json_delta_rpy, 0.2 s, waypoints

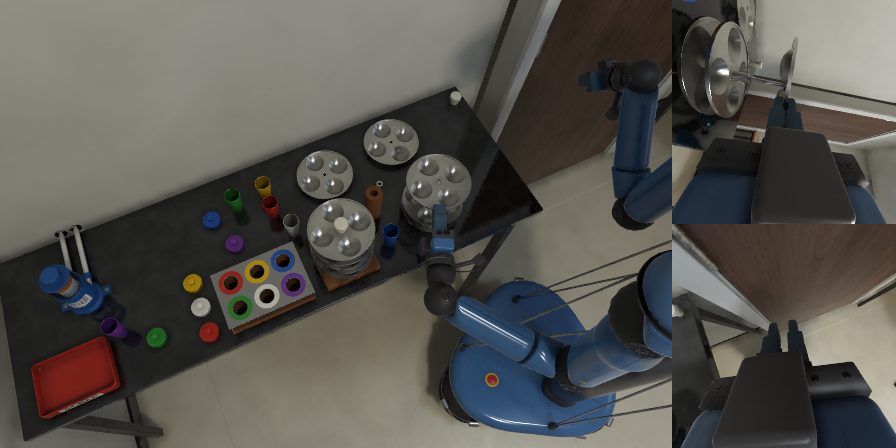R 354 -498 161, 45 -46 -76, -67 -74 5, 14. L 476 73 155, 53 -85 -4, 2 -4 100, 5. Base. Camera 333 639 1234, 27 -33 -90, -81 -59 -3

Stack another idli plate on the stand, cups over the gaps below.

{"right": {"position": {"x": -0.2, "y": 0.2, "z": 0.2}}, "left": {"position": {"x": 0.1, "y": 0.0, "z": -8.3}, "rotation": {"roll": -0.2, "pitch": -0.1, "yaw": 0.0}, "grip": 0.00}, "base": {"forward": 0.1, "left": -0.1, "turn_left": 0.0}}
